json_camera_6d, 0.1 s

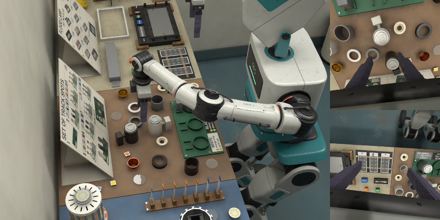R 125 -362 1897, 0 68 74, 9 73 -67, 128. L -89 6 1744, -5 68 73, 17 73 -67, 69. Base. Camera 1422, 0 -68 -74
{"right": {"position": [0.125, -0.362, 1.897], "rotation": [0.996, -0.067, 0.059, 0.090, 0.734, -0.673], "gripper": 0.128}, "left": {"position": [-0.089, 0.006, 1.744], "rotation": [0.984, -0.096, 0.152, 0.174, 0.726, -0.666], "gripper": 0.069}, "base": [0.000, 0.000, 0.000]}

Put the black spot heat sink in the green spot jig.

{"right": {"position": [0.125, -0.362, 1.897], "rotation": [0.996, -0.068, 0.059, 0.090, 0.734, -0.673], "gripper": 0.128}, "left": {"position": [-0.127, 0.032, 1.735], "rotation": [0.982, -0.088, 0.169, 0.179, 0.726, -0.664], "gripper": 0.070}, "base": [0.000, 0.000, 0.000]}
